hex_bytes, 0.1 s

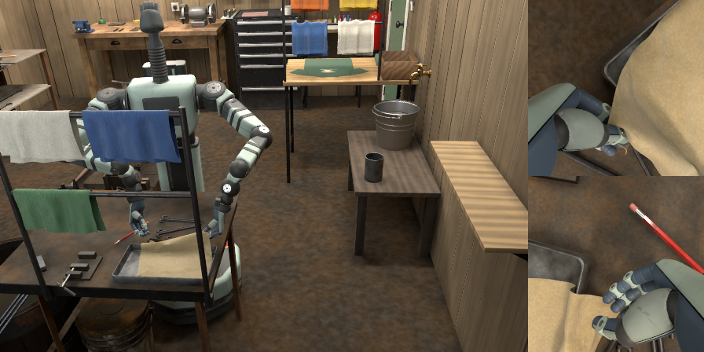R -478 948 1367, 57 44 -69, -48 86 16, 15, tips 13 25 104, 18 53 105, 3 53 105, -11 54 102. L -266 947 1330, -89 41 -21, -45 -87 19, 0, tips 12 -39 105, 19 -44 106, 3 -38 104, -11 -38 102. Base. Camera 1724, -2 47 88, 100 4 0

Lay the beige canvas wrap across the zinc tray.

800800800800800800C3E800800800800800800800800800800800800800800800800800800FFF800800800800800800800800800800800800800800800
